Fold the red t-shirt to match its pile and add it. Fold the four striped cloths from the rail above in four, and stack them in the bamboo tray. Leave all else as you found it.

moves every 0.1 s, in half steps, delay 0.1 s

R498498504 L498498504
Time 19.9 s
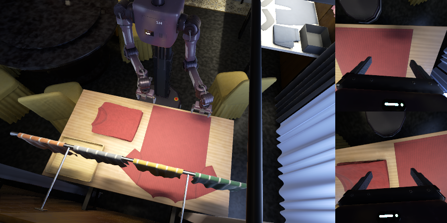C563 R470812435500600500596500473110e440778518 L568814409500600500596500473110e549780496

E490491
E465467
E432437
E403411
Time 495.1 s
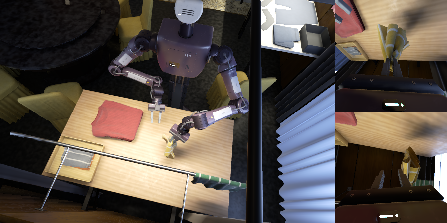C563 R488803385495545411599516503040e422760469 L513788347460589478583525450008e608740388

R523512511491512479500e533526532 L492496500520480506500e490476484
R521510510491512479500e533522530 L494496499519480504500e491478486
Re520512518 L498496498513488503500
R503502503499502496500 L500498500
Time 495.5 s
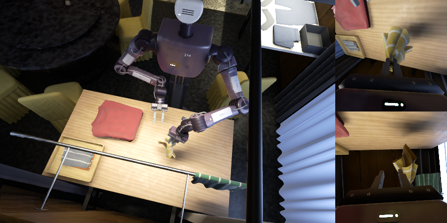C563 R493806387494541409600501493040e429766477 L511787346460590485588534467008e606735385

hold
hold
hold
R501498504
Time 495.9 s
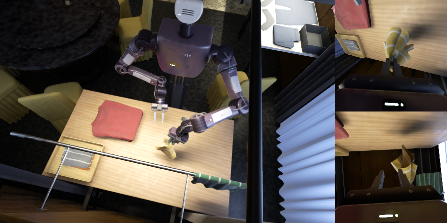C563 R493806387494541409600500493040e430767477 L511787346459590486588535468008e606735385

hold
hold
hold
hold
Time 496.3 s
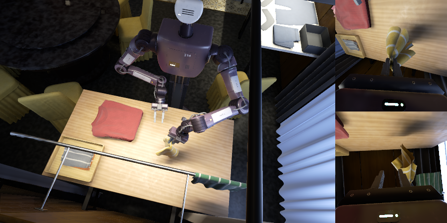C563 R493806387494541409600500493040e430767478 L511787346459590486588535468008e606735385

hold
hold
hold
hold
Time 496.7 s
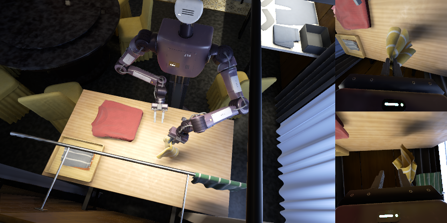C563 R493806387494541409600500493040e430767478 L511787346459590486588535468008e606735385

hold
hold
hold
hold
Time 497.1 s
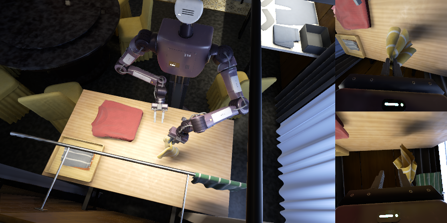C563 R493806387494541409600500493040e430767478 L511787346459590486588535468008e606735385

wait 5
R502496491502490498503 L501498504500502500500e501492496
R504492481503482495500 L501498504498506500500e501486494
R503492477505480495500 L500498500498510500500e501484494
R506492478505478495505 L500500502500514500500
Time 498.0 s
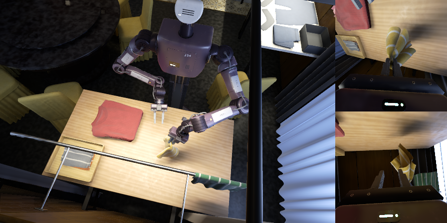C563 R493805385501542409600498500040e425764476 L511787346459590486588534466008e607733384

R508492480505478495500 L500498502500518500500e500478492
R510490479505478493500 L500498502500522500500e499470488
R510490479505478493500 L502496502500524500500
R512492479505478495504 L503498503500526500500
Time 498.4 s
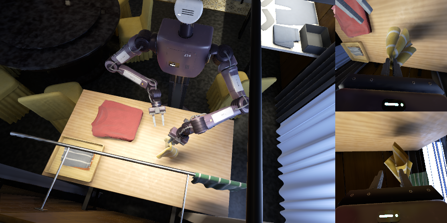C563 R495803379517545412598493516045e416755472 L511787346458590492582534454008e607729383

R516490478503478495500 L501498504500528500500
R516492478505478495500 L500500502500528500500
R518492478505480495500 L500498502500526500500
R520492479505480495503 L501498504500522500500e488480490
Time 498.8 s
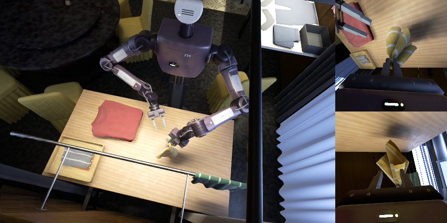C563 R498802374533547418594489532049e411749469 L511787346457590501571534438008e605727381

R522490479505478495500 L503498503500520500500
R522490479505478493500 L502498502498516500500e490478490
R524490477505478493500 L501498504500510500500
R523490481505480495500 L502496502500506500500e492486493
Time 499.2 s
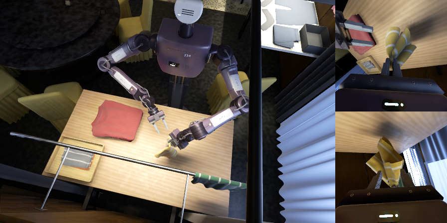C563 R502800369548548426587483546052e410746464 L511787346458590508560534428008e604723379

R512494489503488497500 L502498502500504500500e493490495
R504498499500496500503
hold
hold
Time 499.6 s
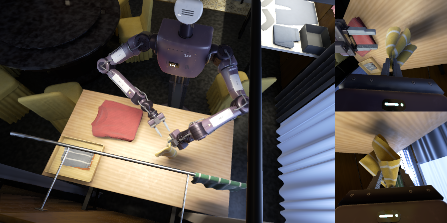C563 R505799365556548432582480553052e410745460 L511787346458590509558534426008e603721379

hold
hold
hold
hold
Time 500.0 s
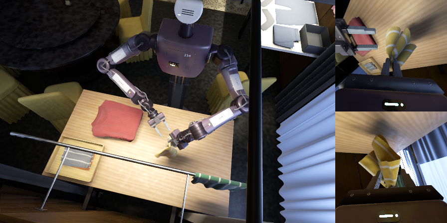C563 R505799366556548432582480553055e410745460 L511787346458590509558534426008e603721379

R502498502
L501498504
hold
hold
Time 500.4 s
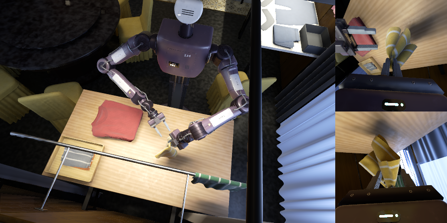C563 R505799365556548432582480553055e410745460 L511787346458590509558534426008e603721379

hold
R502498502
hold
hold
hold
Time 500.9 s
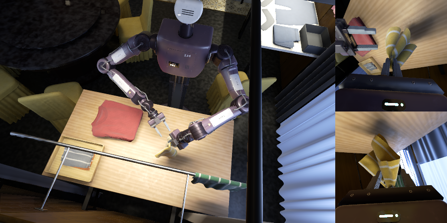C563 R505799365556548432582480553055e410745460 L511787346458590509558534426008e603721379

hold
hold
hold
hold
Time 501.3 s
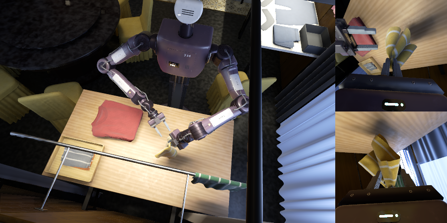C563 R505799365556548432582480553055e410745460 L511787346458590509558534426008e603721379

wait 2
R506502499 L500498502500504500500
R509504496 L500498502500510500500e491486496
R511504494 L503498503500518500500e486474491
R509504494 L502498502500524500500
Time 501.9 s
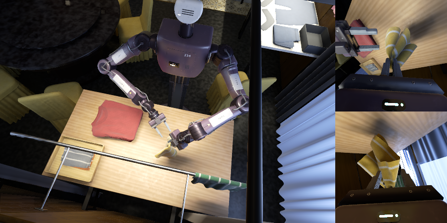C563 R507800364556548432582480553055e411746459 L511787346458590512554535423008e602720378

R509504494 L500498502498528500500
R509504494 L501498504498532500500e469474488
R509504494 L503498503500530500500e464466485
R509504494 L500498502500526500500e465466489
